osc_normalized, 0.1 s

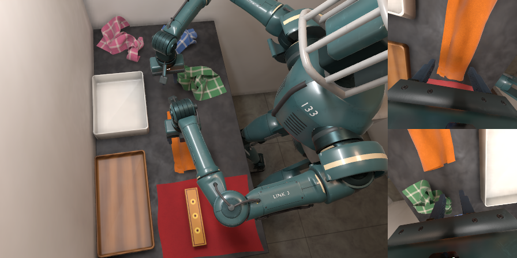R 450 -250 128, -6 -1 -100, 100 1 -6, 33. L 429 -25 98, -3 0 -100, -100 -1 3, 80. Camera 511 372 1063, -12 -40 -91, -99 15 6

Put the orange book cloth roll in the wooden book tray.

[0.000, 0.000, 0.000, 0.000, 0.000, 0.000, 0.40, -0.026, -0.038, -0.022, -0.002, -0.007, 0.000, -0.50]
